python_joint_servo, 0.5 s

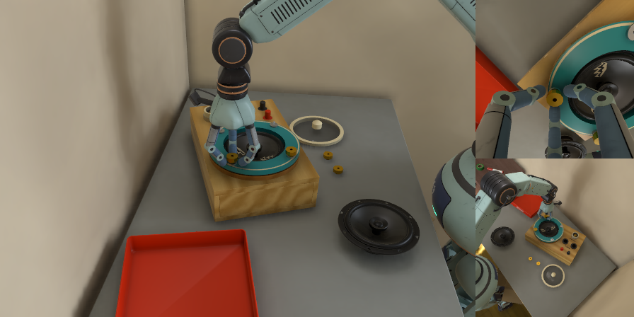R joints -16 39 84 -2 53 150, 551 160 136, 0 0 -100, -68 -74 0, 31, tips 0 -24 146, 20 12 147, -20 11 147. Torso joints 318. Base. Camera 318 918 688, 23 -78 -58, -96 -28 1
arm.servo_j([-0.283, 0.677, 1.465, -0.029, 0.929, 2.614])
arm.gripper.move(0.031)
arm.move_thumb(0.000, -0.024, 0.146)
arm.move_index(0.020, 0.012, 0.147)
arm.move_middle(-0.020, 0.011, 0.147)
torso.move(0.318)
base.move(0.000, 0.000, 0.000)

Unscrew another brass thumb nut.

arm.servo_j([-0.281, 0.677, 1.466, -0.026, 0.929, 2.917])
arm.gripper.move(0.023)
arm.move_thumb(0.000, -0.019, 0.147)
arm.move_index(0.015, 0.009, 0.147)
arm.move_middle(-0.015, 0.008, 0.147)
